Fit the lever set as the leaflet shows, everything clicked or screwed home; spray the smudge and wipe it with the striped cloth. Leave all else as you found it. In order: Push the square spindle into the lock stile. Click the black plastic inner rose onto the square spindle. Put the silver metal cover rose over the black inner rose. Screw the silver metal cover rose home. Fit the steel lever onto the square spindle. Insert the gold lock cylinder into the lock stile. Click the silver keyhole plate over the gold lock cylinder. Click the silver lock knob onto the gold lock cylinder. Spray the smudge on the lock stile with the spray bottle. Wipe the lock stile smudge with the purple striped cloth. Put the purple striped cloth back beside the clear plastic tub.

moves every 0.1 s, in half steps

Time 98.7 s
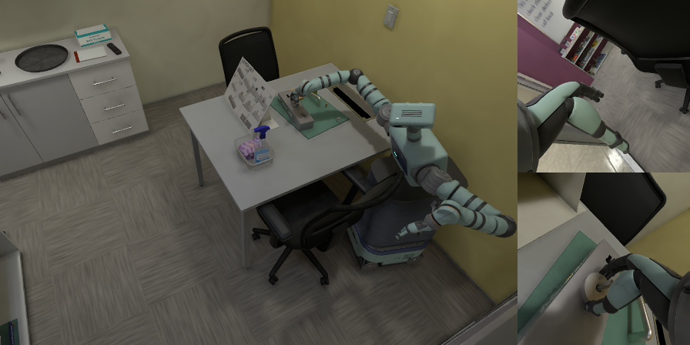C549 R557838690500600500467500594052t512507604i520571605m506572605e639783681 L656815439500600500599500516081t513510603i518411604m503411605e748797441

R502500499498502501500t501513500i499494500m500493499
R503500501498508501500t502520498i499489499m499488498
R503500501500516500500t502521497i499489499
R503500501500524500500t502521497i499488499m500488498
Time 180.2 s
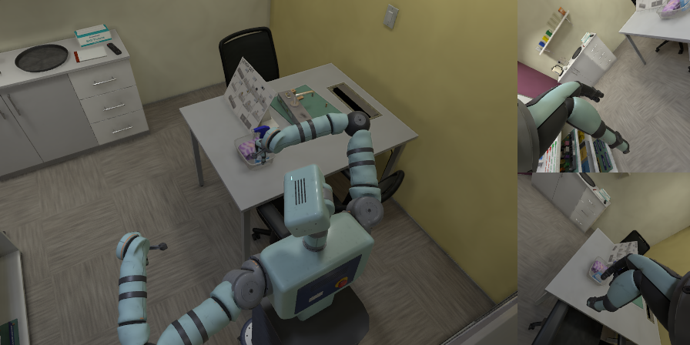C549 R501752490500600500465500594026t513513604i513566605m506536562e579698480 L402762392499600500548500412081t513510603i518411604m503411605e426735302

B530556501
B528554501
B527550500
B524545500
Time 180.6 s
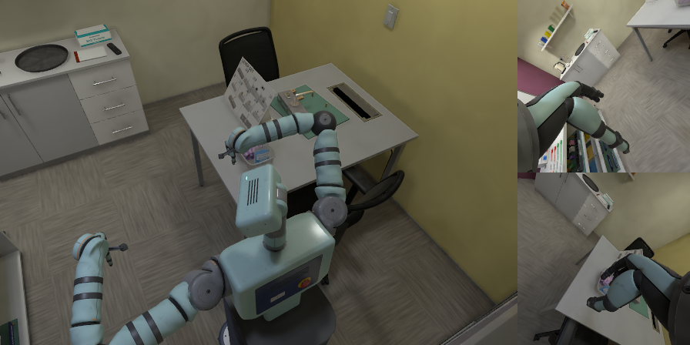C549 R469751489500600500465500594026t513513604i513566605m506536562e552698480 L370762391500600500548500412081t513510603i518411604m503411605e399735301

B520538500
B516530500
B511521500
B506511500
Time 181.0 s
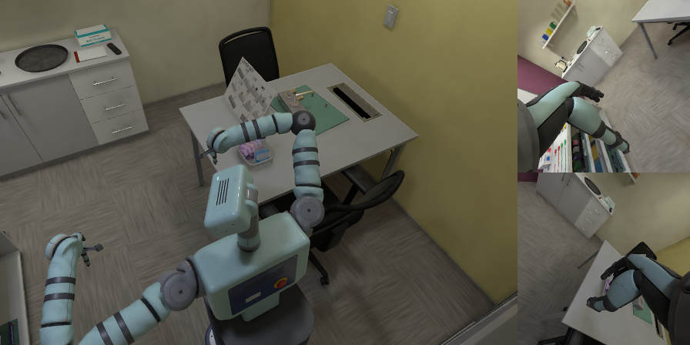C549 R454751489500600500465500594026t513513604i513566605m506536562e537698479 L355762391500600500548500412081t513510603i518411604m503411605e383735301

B503504500
B507503499
B516506497
B526511496
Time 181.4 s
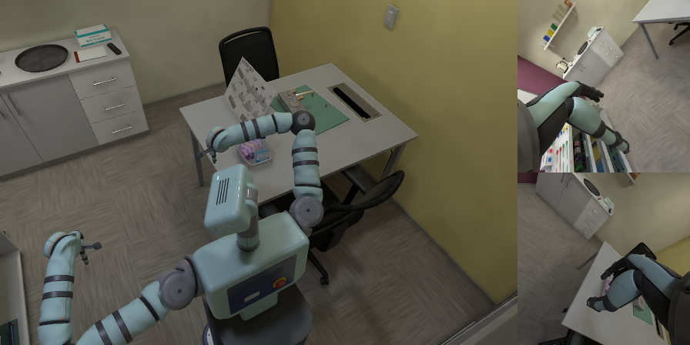C549 R453751490499600500465499594026t513513604i513566605m506536562e533698482 L354761393499600501548501412081t513510603i518411604m503411605e379735304

B534515495
B542519494
B549521493
B553523492
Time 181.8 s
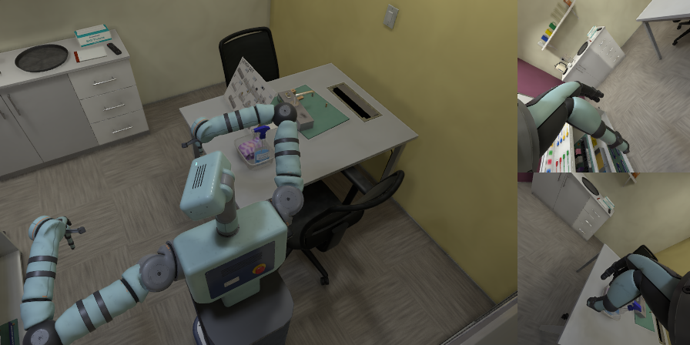C549 R436751504500600500467500594026t513513604i513566605m506536562e519698493 L336762408500600500546501411081t513510603i518411604m503411605e362735318

B557525491
B559526491
B560526491
B560526491
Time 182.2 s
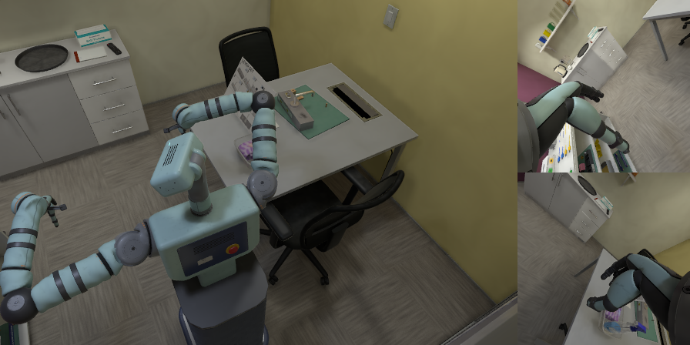C549 R418751523500600500469500595026t513513604i513566605m506536562e499698510 L315762430500600500544500410081t513510603i518411604m503411605e338735339

B559525491
B555524492
B550522493
B544519493
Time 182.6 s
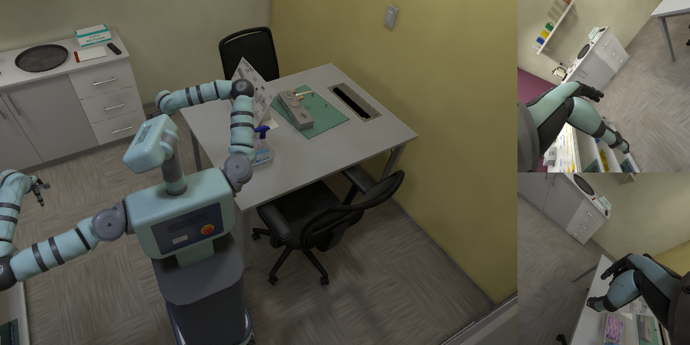C549 R400752543500600500472500596026t513513604i513566605m506536562e482698526 L294762452500600500542500409081t513510603i518411604m503411605e316735359

B538516494
B530513496
B521509497
B512505498
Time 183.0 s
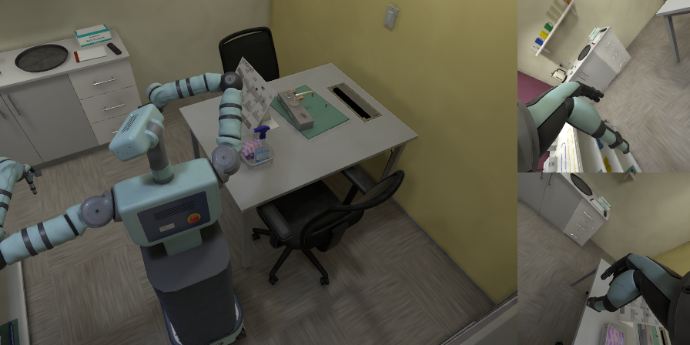C549 R390752553500600500473500596026t513513604i513566605m506536562e473698535 L284762464500600500540500408081t513510603i518411604m503411605e304735371

B505502499
B507502497
B517503493
B527505488
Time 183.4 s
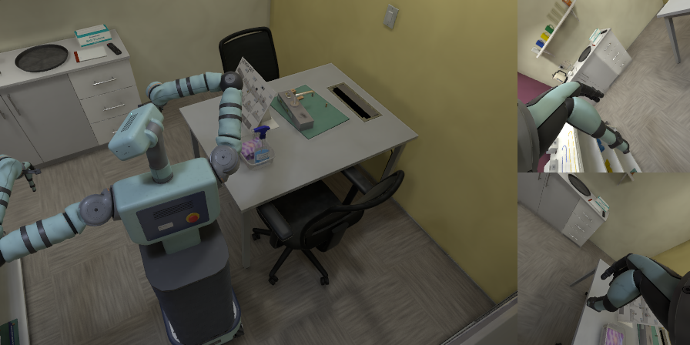C549 R391750554499600500474499597026t513513604i513566605m506536562e471698539 L283761466499600501540501408081t513510603i518411604m503411605e300735377

B537507484
B545508480
B552509477
B557510475
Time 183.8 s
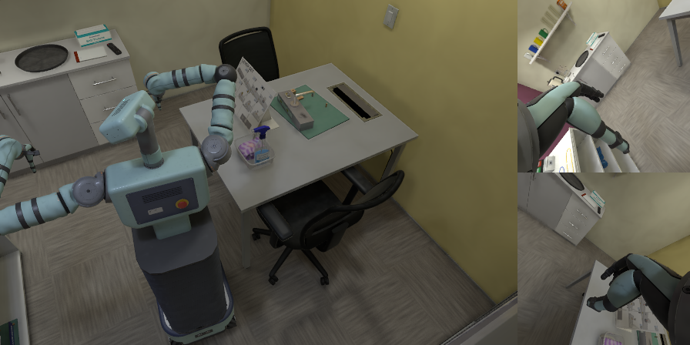C549 R386752572500600500479500598026t513513604i513566605m506536562e465698552 L274762490500600500535500406081t513510603i518411604m503411605e286735401

B561510474
B563510473
B563510472
B562510473
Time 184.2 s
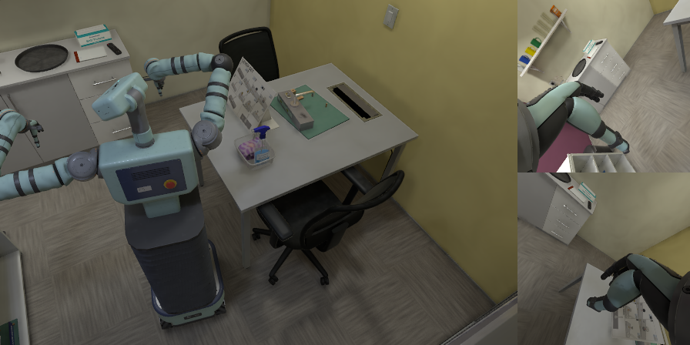C549 R383751601500600500489500599026t513513604i513566605m506536562e460698572 L263762530500600500526500403081t513510603i518411604m503411605e268735436

B559510474
B554510476
B548509479
B541507483
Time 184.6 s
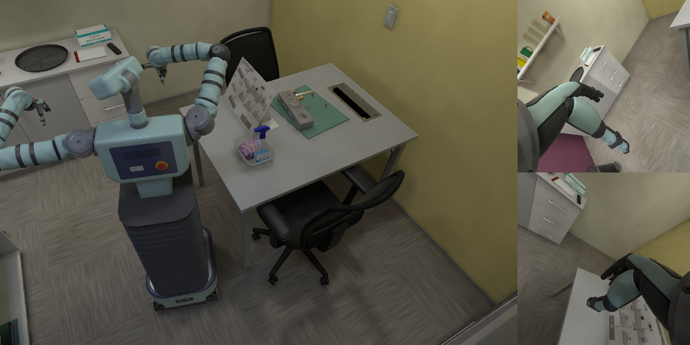C549 R381752625500600500496500600026t513513604i513566605m506536562e457698589 L257762563500600500518500402081t513510603i518411604m503411605e255735468

B532506486
B522504490
B512502495
hold
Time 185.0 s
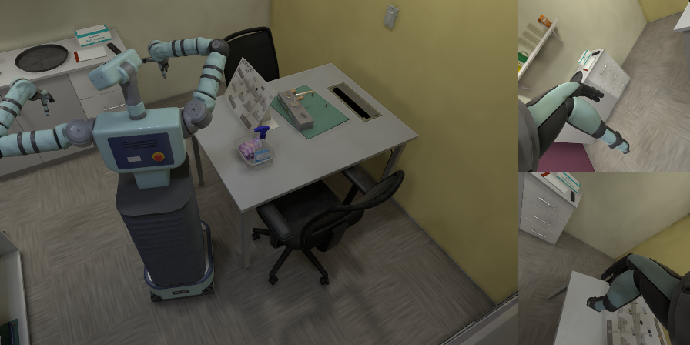C549 R382752635500600500499500600026t513513604i513566605m506536562e456697597 L255762577500600500515500401081t513510603i518411604m503411605e251736482

hold
hold
hold
hold
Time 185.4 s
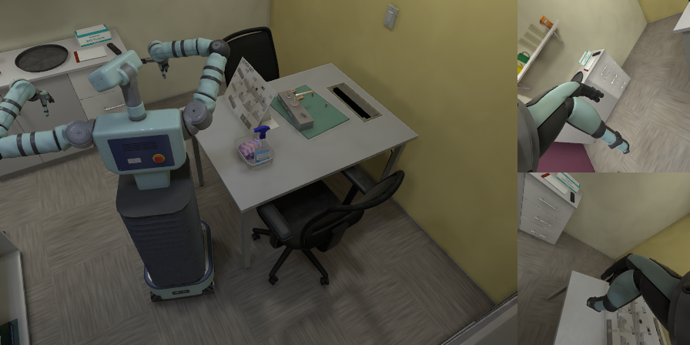C549 R382751633500600500499500600026t513513604i513566605m506536562e456698597 L256761575500600501515501401081t513510603i518411604m503411605e251735482

hold
hold
hold
hold
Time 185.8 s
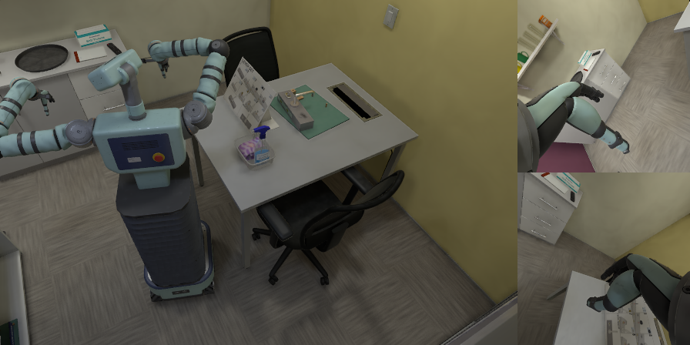C549 R382752635500600500499500600026t513513604i513566605m506536562e456698597 L255762577500600500515500401081t513510603i518411604m503411605e251735482

L503496497 B503501498
B512504491
B526507482
R497504512 B538510473
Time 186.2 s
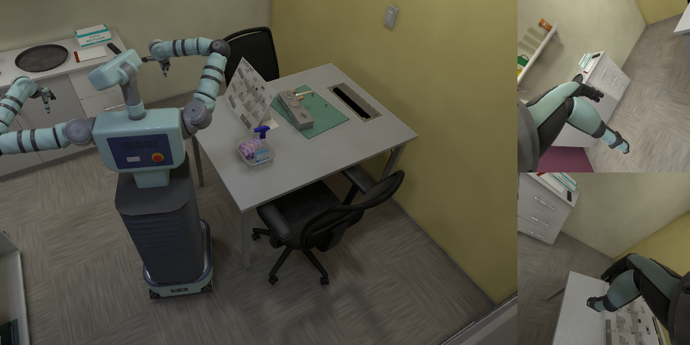C549 R384750637499600501502499600026t513513604i513566605m506536562e456698600 L256761583499600501512501401081t513510603i518411604m503411605e247735492

B548513466
B554515462
B555515461
B551514464
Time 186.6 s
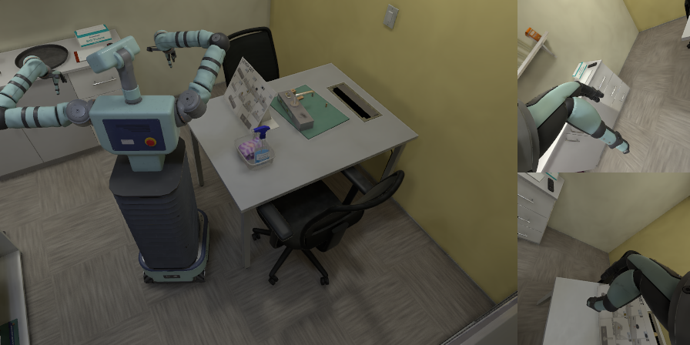C549 R387752662500600500513500599026t513513604i513566605m506536562e456698613 L254762622500600500501500400081t513510603i518411604m503411605e236735529

B544512469
B533509476
B520505485
B508502494
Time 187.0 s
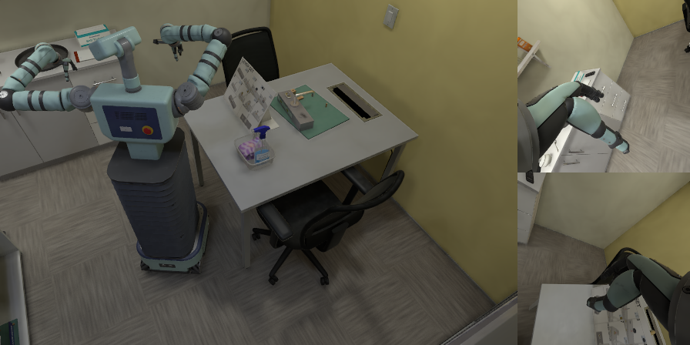C549 R393752675500600500521500598026t513513604i513566605m506536562e458698621 L257762646500600500494500400081t513510603i518411604m503411605e232736553

hold
hold
hold
hold
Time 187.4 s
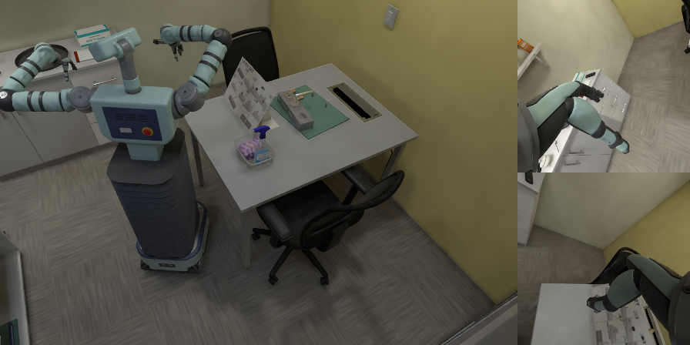C549 R393751673500600500521500598026t513513604i513566605m506536562e457698622 L257761644500600501493501400081t513510603i518411604m503411605e232735554

hold
hold
hold
hold
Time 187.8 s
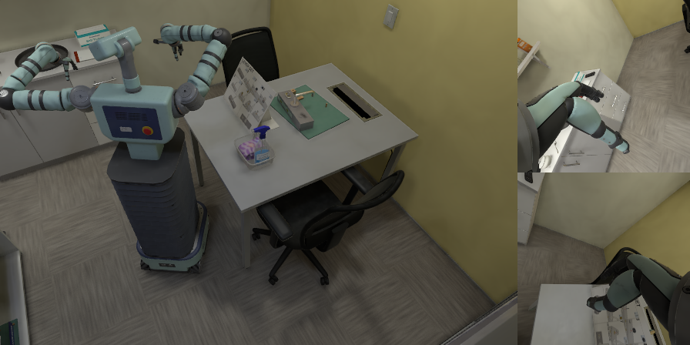C549 R393752675500600500521500598026t513513604i513566605m506536562e457698622 L257762646500600500493500400081t513510603i518411604m503411605e232735554

R502496495
Rt500497501i500505501m499500506
Rt500489501i502513501m499506522
Rt500481500i504519500m498527538
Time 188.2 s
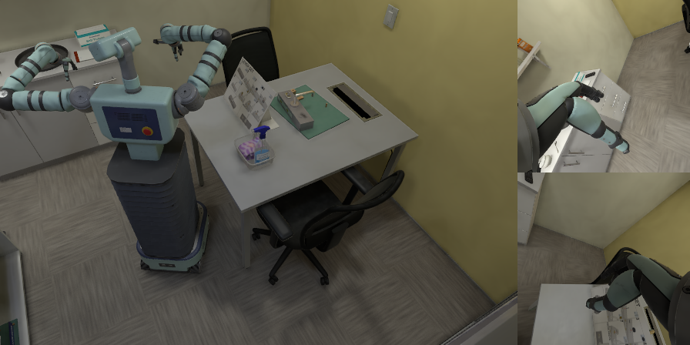C549 R393752674500600500521500598031t512509605i513571606m504536570e457698622 L257762645500600500493500400081t513510603i518411604m503411605e232735554

Rt500480498i502517498m499547536
Ri502511498m501543523
Rm499530506
Rm499515500
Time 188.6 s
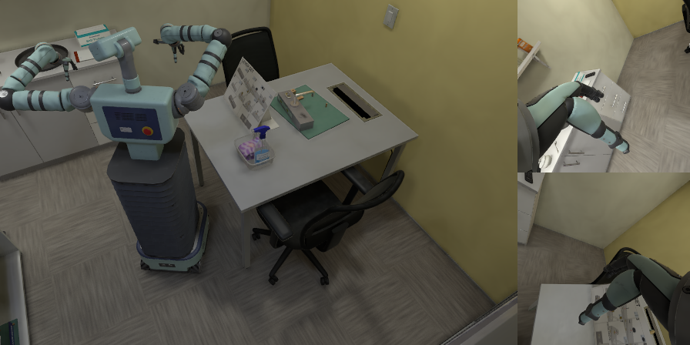C549 R393752675500600500521500598081t512491604i517587605m504582606e457698622 L257762645500600500493500400081t513510603i518411604m503411605e232735554

Ri501502499m499508499
hold
Re504526514
Re510546522
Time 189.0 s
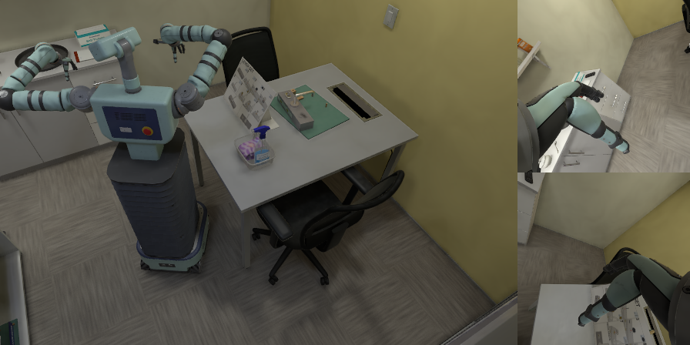C549 R393751675500600500521500598081t512490603i517586605m503589605e458700623 L257762645500600500493500400081t513510603i518411604m503411605e232735554

Re508550523
R518506501503500503500t500503501i501500500m500499500e523548512
R545520506510502507500t500512503i500494502m500496501
R571530512514504511500t500503501i501500500m500499500
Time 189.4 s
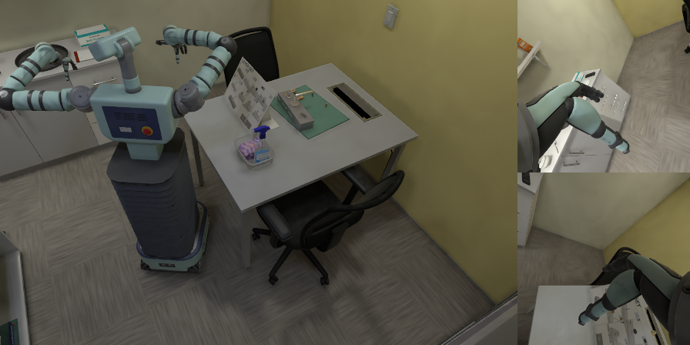C549 R395753675498600502521498598081t512491604i518584606m503589605e464710624 L257762645500600500493500400081t513510603i518411604m503411605e232735554

R589536512516504515500t500499500i500503499m500498500
R599538510517504514500t500496499
R602536506517504514500
R601532500516504515500
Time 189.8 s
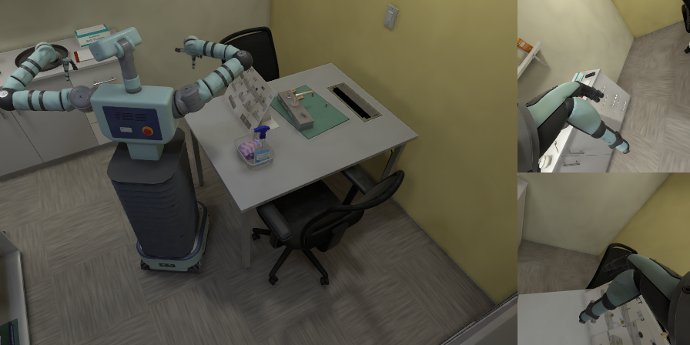C549 R415761679488598515525489596081t512493604i518586605m504587606e483721611 L257762645500600501493500400081t513510603i518411604m503411605e232735554

R601528496516504517500
R603524490515506518500
R603522486514506516500
R604520483513504514500
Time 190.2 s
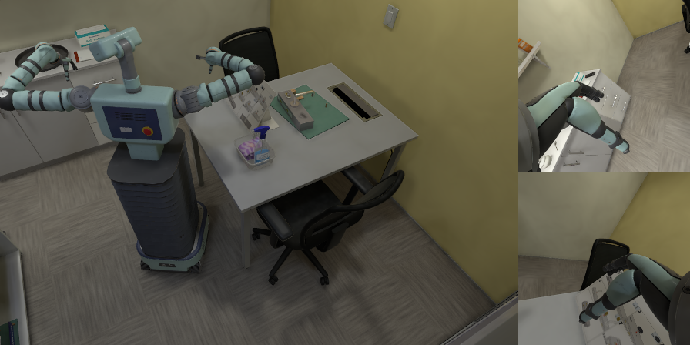C549 R437768678477594527530481593081t512492604i518586605m504587606e495725590 L257762645500600501493500400081t513510603i518411604m503411605e232735554

R602516478511504515500
R602512473510506517500
R600510470510506517500
R599508466509504516500
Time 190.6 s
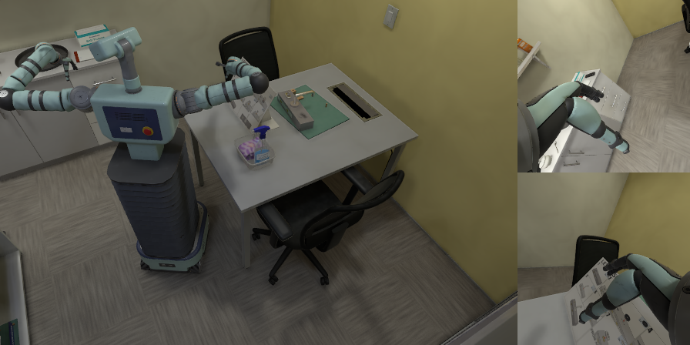C549 R463772672466587537537477590081t512492604i518586605m504587606e498720570 L257762645500600500493500400081t513510603i518411604m503411605e232735554

R599506461507504516500
R588502462507504516500
R570502466506504513500
R560500468505504511500
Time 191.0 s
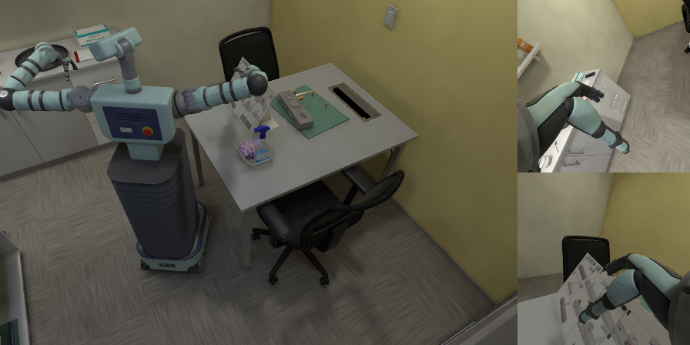C549 R480773665458581542542476588081t512492604i518586605m504587606e496714559 L257762645500600501493501400081t513510603i518411604m503411605e232735554

R562498467505504511500e482464490
R574498460503504512500e479456498
R582498449504506514500e483466497
R587498440505506515500
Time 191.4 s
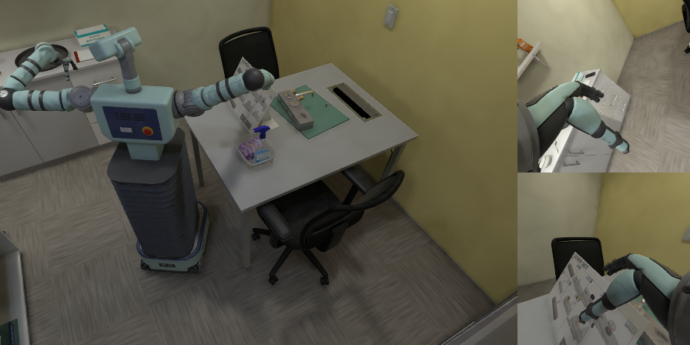C549 R498773656452575547547477585081t512492604i518586605m504587606e492706557 L257762645500600500493500400081t513510603i518411604m503411605e232735554

R586498437506506517500
R584496433503506516500
R580496430503506516500
R576496430503506516500
